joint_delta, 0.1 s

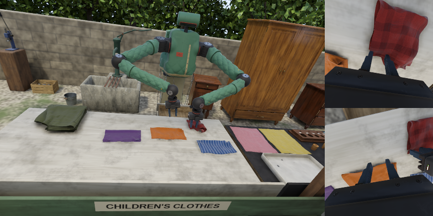R joints 76 44 -93 103 81 -71 -120, 753 -144 901, 0 17 -98, 0 98 17, 38. L joints 75 27 -98 91 74 -78 -112, 781 34 825, 0 5 -100, 0 100 5, 33. Torso joints 764. Base. Camera 1838 -406 1565, -86 14 -48, 9 99 12

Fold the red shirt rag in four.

L494498498494495505499500 B500500500
